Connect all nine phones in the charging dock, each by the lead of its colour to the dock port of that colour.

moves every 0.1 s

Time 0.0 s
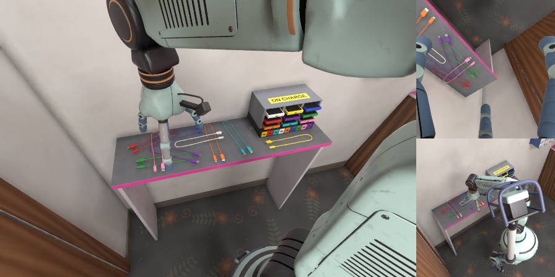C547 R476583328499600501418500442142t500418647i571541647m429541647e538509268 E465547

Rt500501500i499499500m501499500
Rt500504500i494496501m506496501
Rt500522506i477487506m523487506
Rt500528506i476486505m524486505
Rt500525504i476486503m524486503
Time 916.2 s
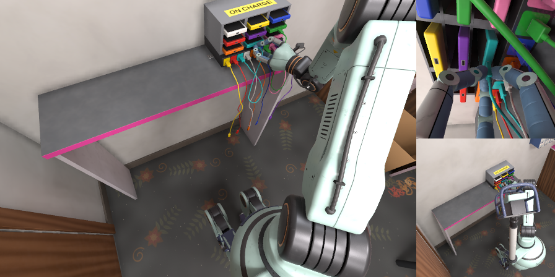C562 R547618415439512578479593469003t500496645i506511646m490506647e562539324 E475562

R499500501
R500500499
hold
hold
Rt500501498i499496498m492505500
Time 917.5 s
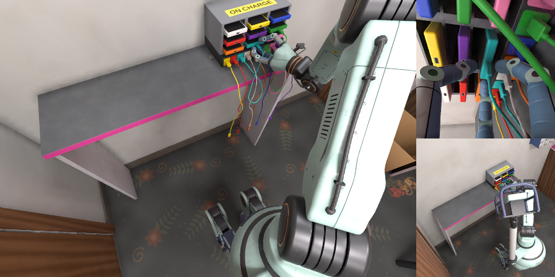C562 R547618414439512578479593469028t500478646i519512646m481511647e563538324 E475562

hold
hold
hold
R505497489
R511494477500500499500
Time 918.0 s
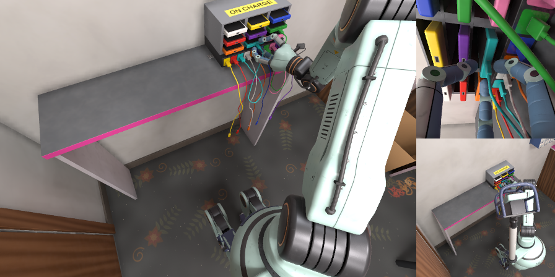C562 R548617412439512578479593469026t500479647i518511646m482511647e563537322 E475562

R516491465498500494500
R518490457496499488500
R519492452494496478500
R519495451492492470500
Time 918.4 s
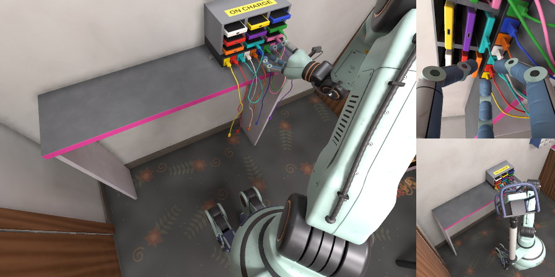C562 R556614395441528576497593464026t500479647i518511646m482511647e563525310 E475562

R517500456492489466500
R514506461493487465500
R509515468492484466500
R505522475492482468500
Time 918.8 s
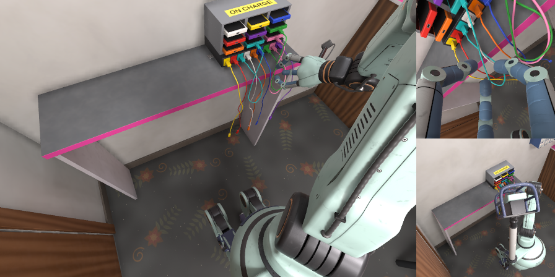C562 R562618377452562562548578460026t500479647i518511646m482511647e556514295 E475562

R503527482493480469500
R501528486493478470500
R499528490494476472500
R497529492495475473500
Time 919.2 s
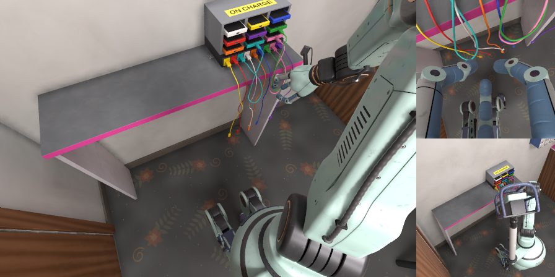C562 R563631370469585542587543476026t500479647i518511646m482511647e552514294 E475562

R496530494496474474500
R496529495497473475500
R496529496498472476500
R496529496498472478500
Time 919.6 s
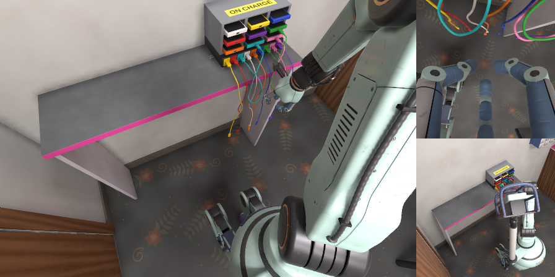C562 R562644367490595529599506515026t500479647i518511646m482511647e549517300 E475562

R496529496499471479500
R496531496499470480500
R496531497500471482500
R497530498500471484500
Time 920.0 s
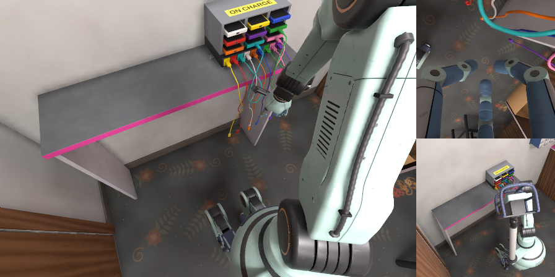C562 R561658366507596528581478555026t500479647i518511646m482511647e546522308 E475562

R498532498501470486500
R498536499502468486500
R498540501502466488500
R499545503503465490500
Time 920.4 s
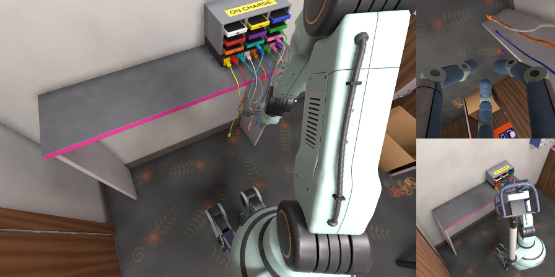C562 R560674366512593535539464584026t500479647i518511646m482511647e545533320 E475562

R499550508506466494500
R499555513508466498500
R499553517508472500500
R499547519507480501500
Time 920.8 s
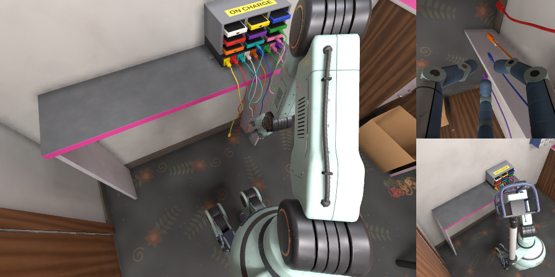C562 R559697372497589546493454588026t500479647i518511646m482511647e551555336 E475562

R498536519505489501500
R498527517
R499514512
R500505505
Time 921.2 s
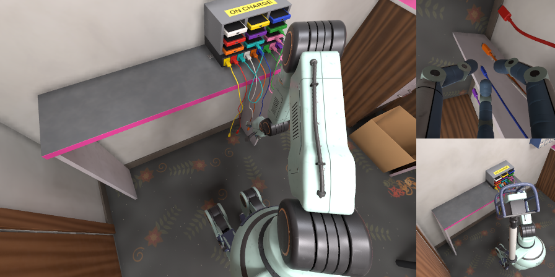C562 R558709379492587549485450585026t500479647i518511646m482511647e554569341 E475562

hold
hold
R497511501498507499500
R494522503496514498500
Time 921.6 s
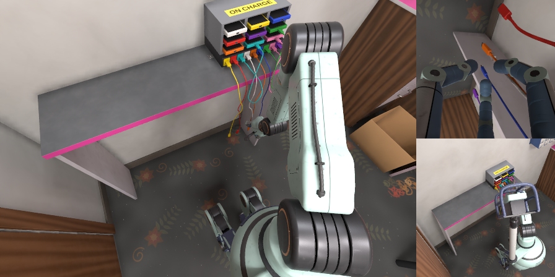C562 R557711380494587549489451586026t500479647i518511646m482511647e552570342 E475562

R492527503495517497500
R491525503495517497500
R493520508497510498500
R496515513
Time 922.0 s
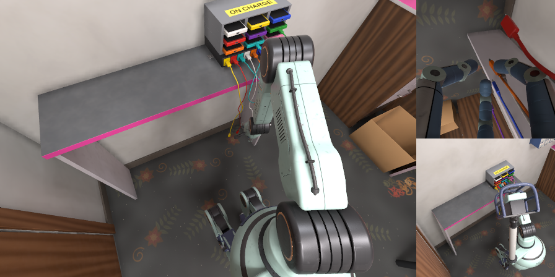C562 R554721382507590543506456590026t500479647i518511646m482511647e544579344 E475562

R500509513
R502504511
R504502507
R505500505
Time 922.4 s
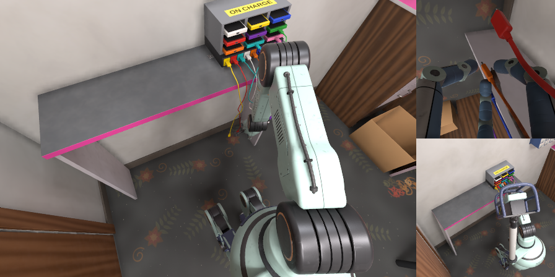C562 R555724387507590543506457590026t500479647i518511646m482511647e544583345 E475562

R504500502
hold
hold
hold
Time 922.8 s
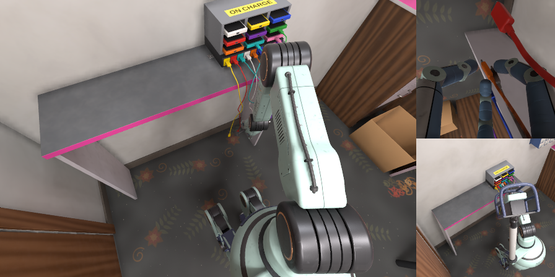C562 R556724387507590543506457590026t500479647i518511646m482511647e545583345 E475562

R500499501
hold
R501500501
hold
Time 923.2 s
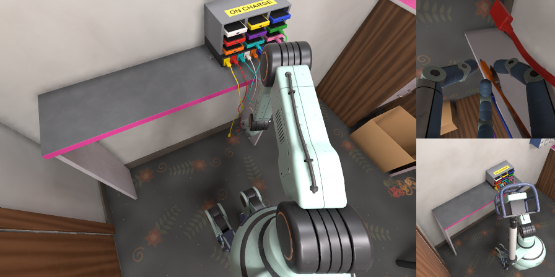C562 R556724388507590543506457590026t500479647i518511646m482511647e545583345 E475562

hold
hold
Rt500520496i486491497
hold
Rt500515496i485491495
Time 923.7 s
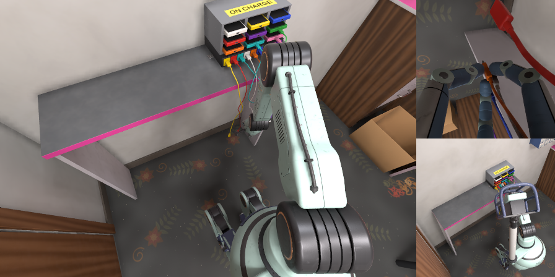C562 R556724388507590543506457590012t500492645i511507646m482511647e545583345 E475562

Rt500514494i484489492
Rt500518490i485488491
hold
Rt500515491i488485491
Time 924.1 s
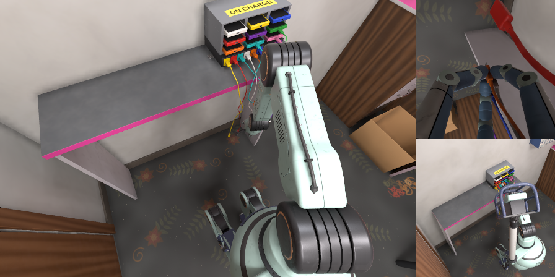C562 R556724388507590543506457590010t500496645i507512647m482511647e545583345 E475562

Rt500514492i489483491
hold
hold
R500499489
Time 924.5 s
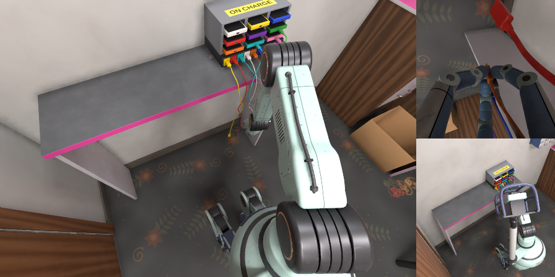C562 R556724388507590543506457590010t500496645i507512647m482511647e545583345 E475562

R500497478
R502488471496501500500
R504480472493502499500
R503484483495501499500
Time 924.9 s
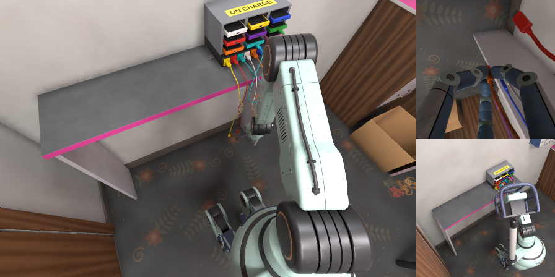C562 R557719377508592539507461592010t500496645i507512647m482511647e545576344 E475562

hold
hold
hold
hold
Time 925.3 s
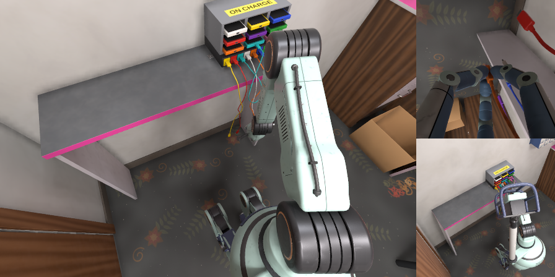C562 R557718375509593537507463592010t500496645i507512647m482511647e545574343 E475562

hold
hold
hold
hold
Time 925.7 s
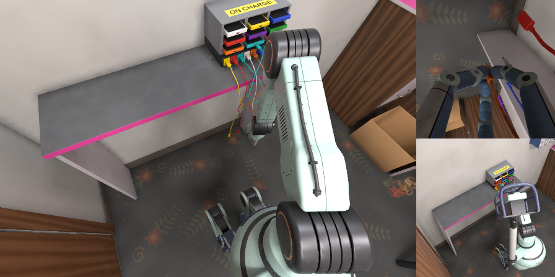C562 R557718375509593537507463592010t500496645i507512647m482511647e545574343 E475562

hold
hold
hold
hold
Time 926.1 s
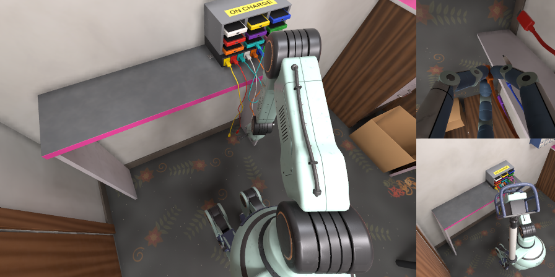C562 R557718375509593537507463592010t500496645i507512647m482511647e545574343 E475562

hold
hold
hold
hold
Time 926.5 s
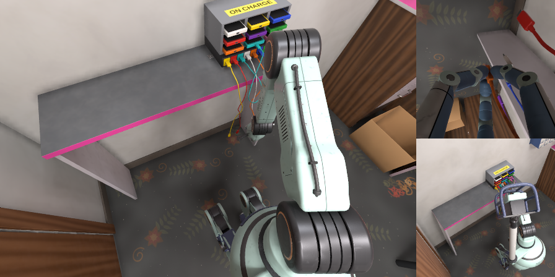C562 R557718375509593537507463592010t500496645i507512647m482511647e545574343 E475562

hold
Rm510494500
hold
hold
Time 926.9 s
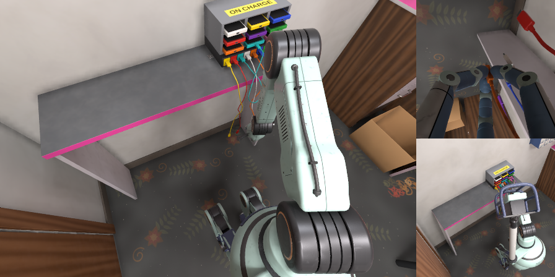C562 R557718375509593537507463592006t500496645i508511647m487507648e545574343 E475562

Rm507496499
Rm510495497
Rm513493494
hold
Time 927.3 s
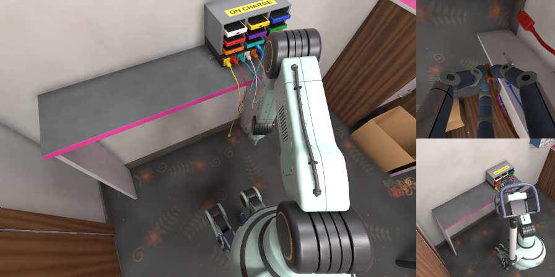C562 R557718375509593537507463592005t500495646i508511647m489506649e545574343 E475562

hold
Rm503499497
Rm505498495
Rm507497494
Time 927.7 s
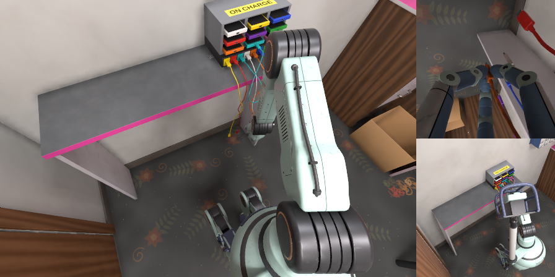C562 R557718375509593537507463592005t500496646i508511647m488507647e545574343 E475562

Rm511495493
Rm513493492
Rm516492492
hold
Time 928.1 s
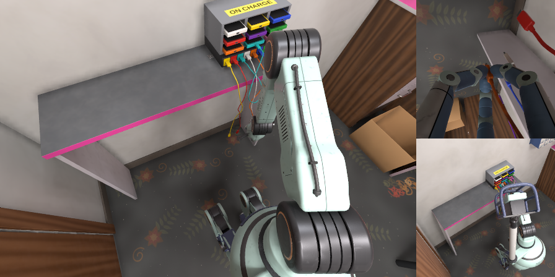C562 R557718375509593537507463592004t500495646i509510647m489506647e545574343 E475562

hold
hold
R501496499499500500500
R505475494496501500500
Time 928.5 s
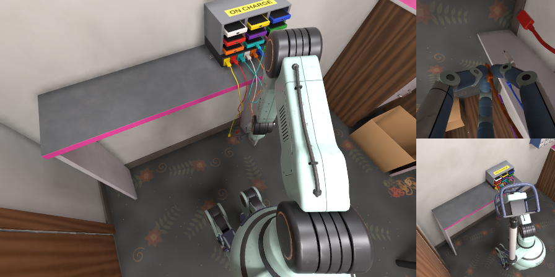C562 R558716374509593535507464593004t500495646i509510647m489506647e545573343 E475562

R510452490493502499500
R511441490492503499500
R511438493492503499500
R509439495492502500500
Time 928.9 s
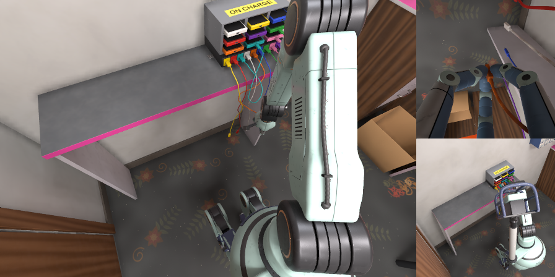C562 R562690370511596525510474596004t500495646i509510647m489506647e547550333 E475562

R507440496493501501500
R507438498493501502500
R506437499493502503500
R503436500494501504500
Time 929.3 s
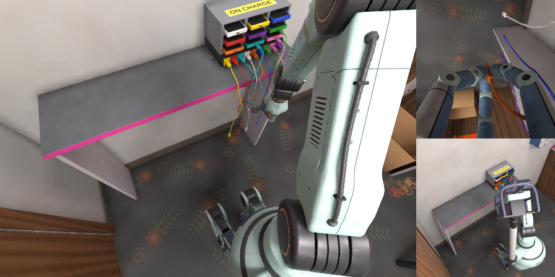C562 R565663369508598516513484598004t500495646i509510647m489506647e548530317 E475562

R501437501496500504500
R501436503497500505500
R501437504497499505500
R501437505498498505500
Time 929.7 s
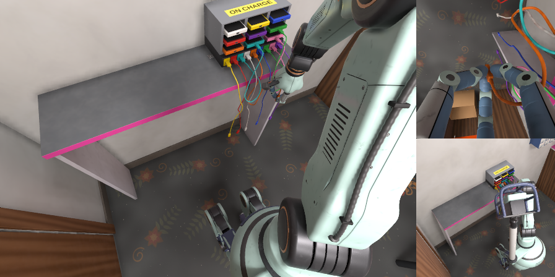C562 R565636370501599512512488599004t500495646i509510647m490506647e547518301 E475562

R500437507500498505500
R500437508501498505500
R501438508502497504500
R501441507503498503500
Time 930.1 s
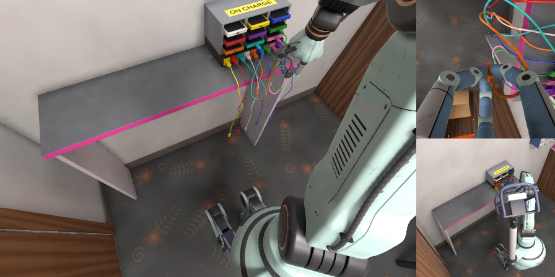C562 R565608372494599514509487599004t500495646i509510647m490506647e546512289 E475562

R501448504503500501500
R500457503501508502500
R499467502500518505500
R499476503499529507500
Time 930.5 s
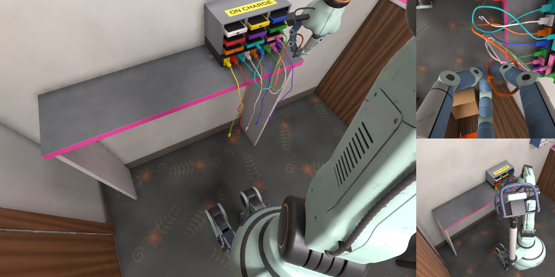C562 R565591373492598517528486595004t500495646i509510647m490506647e545509283 E475562

R498483503498537509500
R497488503497540511500
R497489503496540511500
R498490503495540511500
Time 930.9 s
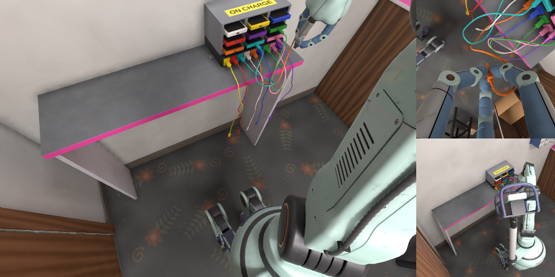C562 R563585375487597518578499562004t500495646i509510647m490506647e545509282 E475562

R498490503495540511500
R498491503495540512500
R497490503494540512500
R497491503493540512500
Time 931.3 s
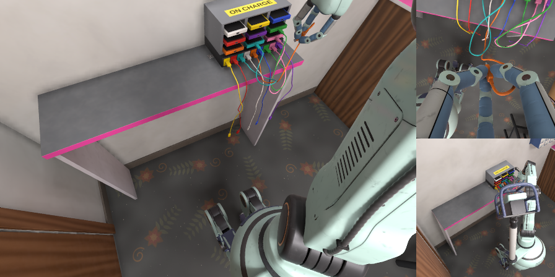C562 R562581376481596520598519506004t500495646i509510647m490506647e546509283 E475562

R497491503492540512500
R497490503491539513500
R497490503491539513500
R497491503491539513500
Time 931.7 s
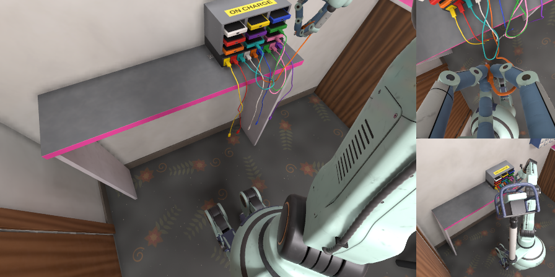C562 R560576377474594521579533448004t500495646i509510647m490506647e546510283 E475562

R496491503490539513500
R495491504488538513500
R493491506488537513500
R491492509488535513500
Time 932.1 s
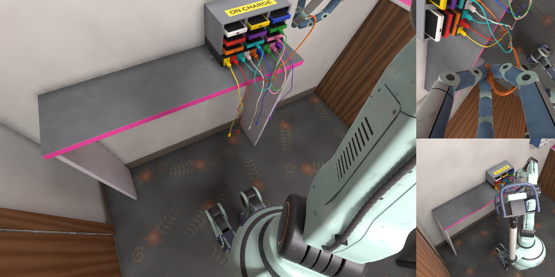C562 R557572379467592522530532410004t500495646i509510647m490506647e547510285 E475562

R489495512490531512500
R488513510498518509500
R486532505509506507500
R482543500518501508500
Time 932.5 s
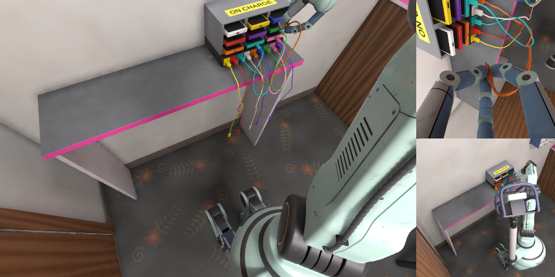C562 R551580383459586532505537407004t500495646i509510647m490506647e547510285 E475562

R480546496523500510500
R482543494523500509500
R485538493522500508500
R485534494520500509500
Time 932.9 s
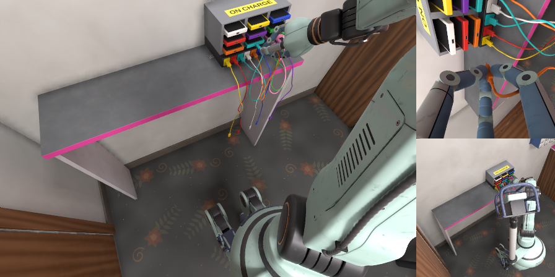C562 R543598382448564557498565424004t500495646i509510647m490506647e545509281 E475562

R485532496519500509500
R482531506520500510500
R480529518522500511500
R482522531520500509500
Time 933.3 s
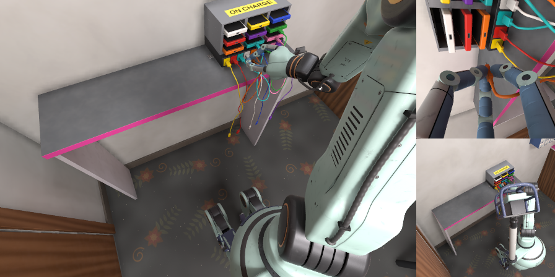C562 R535610387441536572486584447004t500495646i509510647m490506647e550514295 E475562

R483516539516500508500
R485510535510500505500
R488507526
R493503514
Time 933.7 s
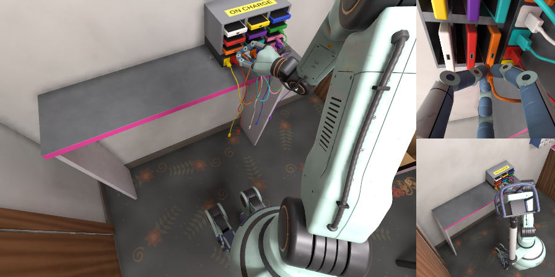C562 R529614400439524575481588457004t500495646i509510647m490506647e551525311 E475562

hold
hold
hold
R499500499499503504500
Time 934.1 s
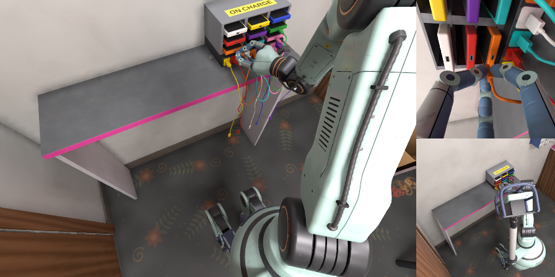C562 R529614401439523576480588457004t500495646i509510647m490506647e551525312 E475562

R499500499498505508500
R499500499498506510500
R500501499498505509500
R500501500499503505500
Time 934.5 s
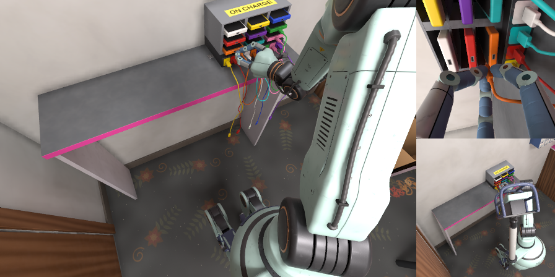C562 R529614400442518580466583457004t500495646i509510647m490506647e550526313 E475562

R499500501500501502500
hold
hold
hold
R503504502501499499500
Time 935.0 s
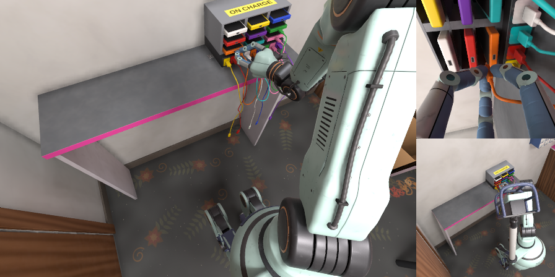C562 R528614401442517580465583457004t500495646i509510647m490506647e550526313 E475562

R505508504502498499500
R504509504502498499500
R501507503
R499504503
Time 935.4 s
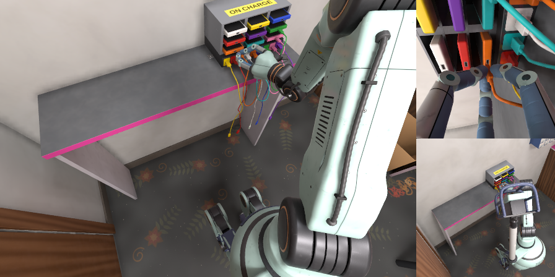C562 R530617402441516579467585458004t500495646i509510647m490506647e552530317 E475562

R498502503
R498501503
R497501502
R497501501
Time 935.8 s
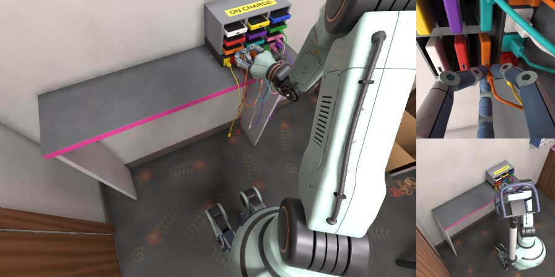C562 R529618403441516579467585458004t500495646i509510647m490506647e551531318 E475562

R497500501
R497500502
R497500502
R497501501
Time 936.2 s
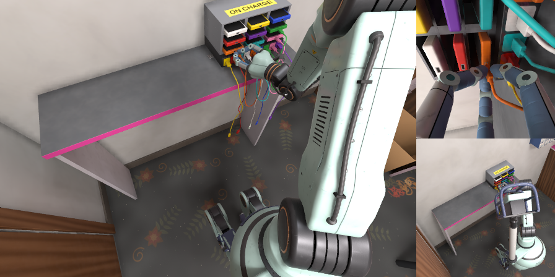C562 R527618404441516579467585458004t500495646i509510647m490506647e551531318 E475562

R497500501
R497500502
R498500503
hold
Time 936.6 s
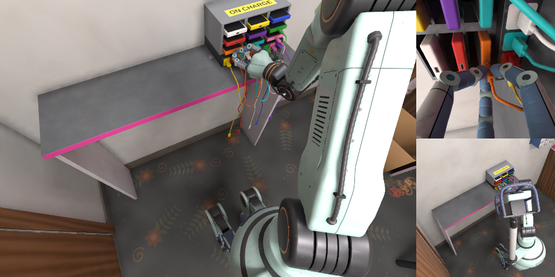C562 R527618404441516579467584458004t500496646i509510647m490506647e550531318 E475562

hold
hold
R498500504
R497499506
R497499507
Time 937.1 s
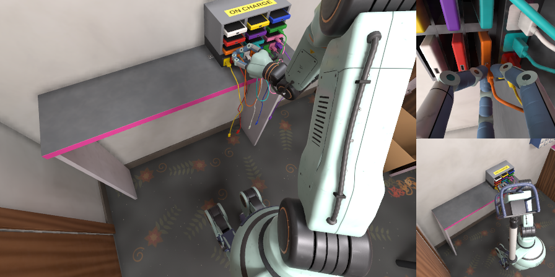C562 R526618405441516579467584458004t500496645i509510647m490506647e550531318 E475562

R496499508m502498500
Rm503496499
R497500506m504494498
Rm507491496
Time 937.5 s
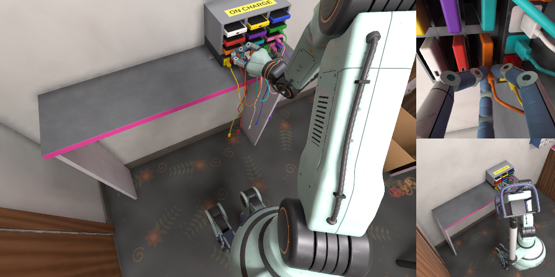C562 R526618406441516579467584458004t500497645i509511647m489507648e550531319 E475562

Rt500512493m509490495
Rm511490493
R499500501
R500500499
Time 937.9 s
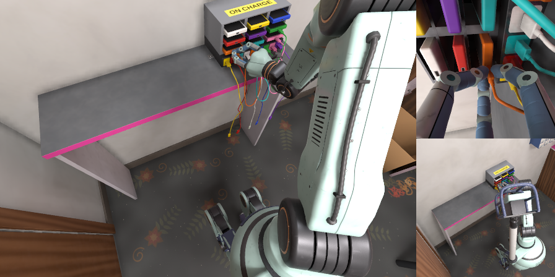C562 R526618406441516579467584458003t500497645i509511647m489502647e550531318 E475562

R500500499m502503499
hold
Rm503503499
Rm507503498
